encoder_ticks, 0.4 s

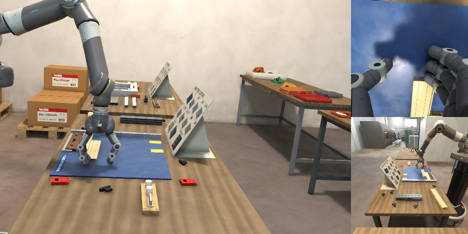R joints 16 59 -34 103 41 36 111, 439 -388 29, -3 -10 -99, -94 35 -1, 63, tips 0 -44 176, 30 42 178, 0 42 178, -30 42 178. Torso joints 907. Base. Camera 44 -1709 541, 46 86 -23, 89 -46 9
2226,2718,1658,3225,2518,2454,3312,63,0,-44,176,30,42,178,0,42,178,-30,42,178,907,0,0,2048

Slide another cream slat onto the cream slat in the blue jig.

2161,2692,1686,3268,2546,2467,3343,64,0,-45,176,30,43,178,0,42,178,-30,42,178,907,0,0,2048
